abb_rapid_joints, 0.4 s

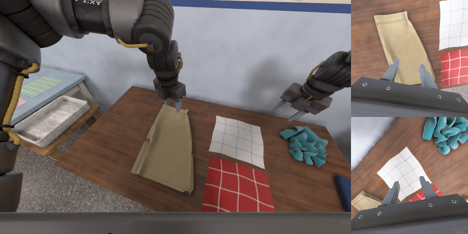R joints 138 61 -128 119 -81 12 8, 455 -444 361, 17 -5 -98, -70 -71 -9, 53. L joints 120 7 -101 103 -71 19 149, 486 11 379, 13 -10 -99, -65 -76 -1, 52. Torso joints 680. Base. Head 0 49. Camera 128 -1 713, 66 0 -75, 0 -100 0
T_ROB_R: MoveAbsJ [138.4,60.6,-127.9,119.2,-80.7,12.1,8.5], vmax, fine, tool0;
T_ROB_R: g_MoveTo 53.1;
T_ROB_L: MoveAbsJ [120.2,6.5,-101.0,103.4,-70.6,19.4,148.9], vmax, fine, tool0;
T_ROB_L: g_MoveTo 52.1;
Set_torso [679.9];
Set_base [0.0,0.0,0.0];
Set_head [0.0,48.8];

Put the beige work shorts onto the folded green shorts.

T_ROB_R: MoveAbsJ [133.4,49.4,-124.1,126.3,-74.7,14.9,38.7], vmax, fine, tool0;
T_ROB_L: MoveAbsJ [119.5,14.4,-104.2,108.6,-70.1,19.9,133.5], vmax, fine, tool0;
